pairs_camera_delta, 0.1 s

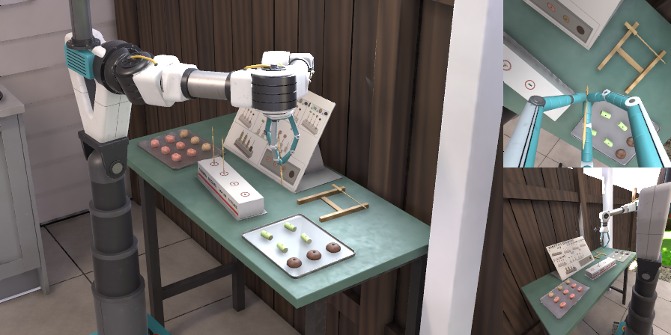R 84 -22 2258, 7 87 49, 63 34 -69, 1, tips 0 -8 199, 5 3 199, -6 3 199. Base. Camera 1156, -1 -89 -45

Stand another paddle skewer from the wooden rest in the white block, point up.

position x=-71 y=-10 z=+8 rotation rx=-3.6 ry=-17.3 rz=-6.1 grip=-1 thumb thumb_x=+0 thumb_y=+1 thumb_z=-1 index index_x=-2 index_y=-1 index_z=-1 middle middle_x=+2 middle_y=-2 middle_z=-1
